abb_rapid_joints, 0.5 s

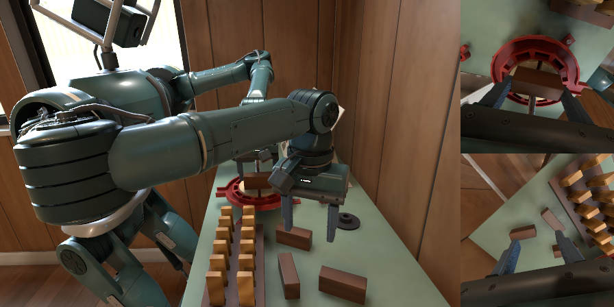R joints 100 42 -99 93 -82 87 -24, 497 -202 168, 0 1 -100, -97 26 0, 62. L joints 101 20 -106 110 -81 90 8, 362 79 124, -6 26 -96, -98 -17 1, 83. Torso joints 330. Base. Camera 487 -607 480, -26 89 -38, 97 24 -10
T_ROB_R: MoveAbsJ [100.3,42.1,-98.9,93.2,-82.2,87.3,-24.5], vmax, fine, tool0;
T_ROB_R: g_MoveTo 61.8;
T_ROB_L: MoveAbsJ [101.3,19.7,-105.8,110.1,-81.2,90.4,7.7], vmax, fine, tool0;
T_ROB_L: g_MoveTo 83.2;
Set_torso [330.4];
Set_base [0.0,0.0,0.0];

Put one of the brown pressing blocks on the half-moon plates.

T_ROB_L: MoveAbsJ [100.6,20.4,-106.8,111.1,-82.7,89.7,8.1], vmax, fine, tool0;
T_ROB_L: g_MoveTo 68.7;
Set_base [-0.2,0.1,0.0];
